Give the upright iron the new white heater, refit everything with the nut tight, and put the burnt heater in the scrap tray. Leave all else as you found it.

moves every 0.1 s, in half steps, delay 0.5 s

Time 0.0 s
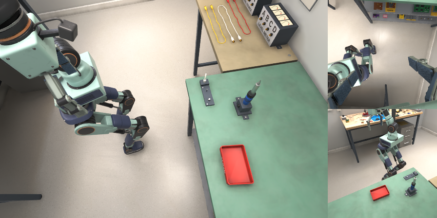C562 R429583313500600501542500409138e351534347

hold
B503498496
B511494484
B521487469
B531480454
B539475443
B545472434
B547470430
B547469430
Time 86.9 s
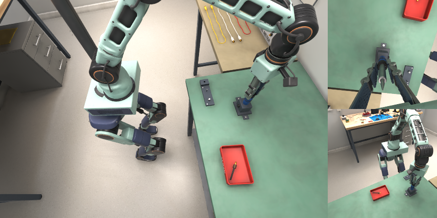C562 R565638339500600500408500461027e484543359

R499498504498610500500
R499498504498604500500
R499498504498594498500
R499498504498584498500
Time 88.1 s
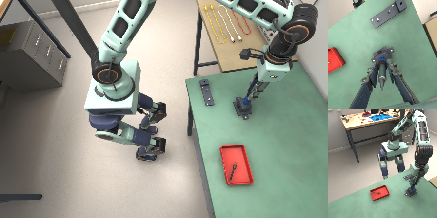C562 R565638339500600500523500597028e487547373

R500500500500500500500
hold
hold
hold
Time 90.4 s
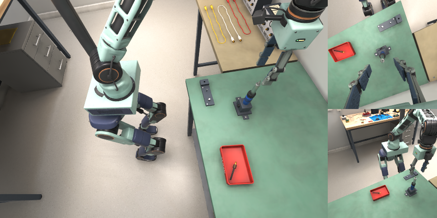C562 R563605340500600500504500600070e485545376

R490496501500488502500
hold
hold
R502502500500500500500
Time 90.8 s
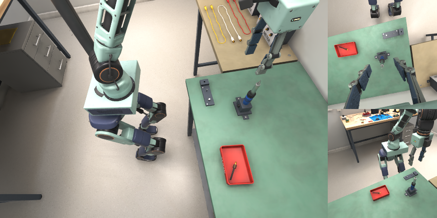C562 R552594341500600500481500598070e471536375

hold
hold
hold
hold
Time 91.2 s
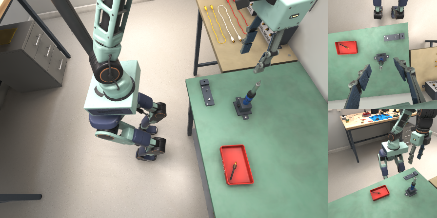C562 R550593341500600500476500597070e470535374

hold
hold
hold
hold
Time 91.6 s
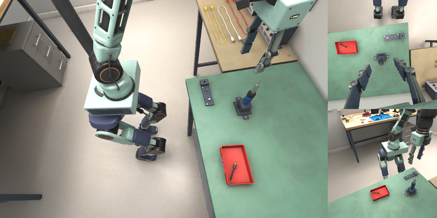C562 R550594341500600500476500597070e470535374

hold
hold
hold
hold
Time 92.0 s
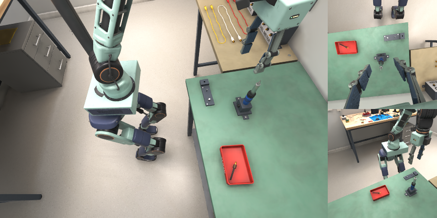C562 R550594341500600500476500597070e470535374

done
